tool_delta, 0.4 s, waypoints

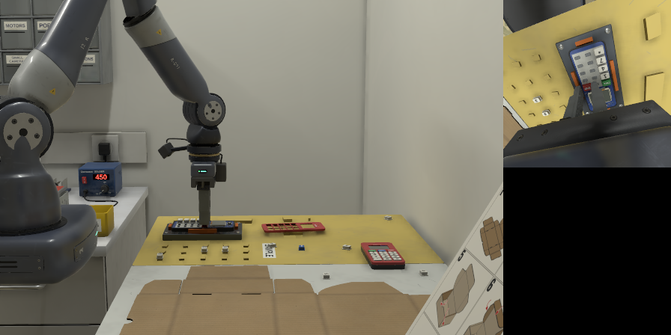R -99 351 1442, -1 100 0, 0 0 100, 17. Base. Camera 393, 0 17 99, 100 1 0

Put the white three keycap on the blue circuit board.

R498421489500498497511 B500500500
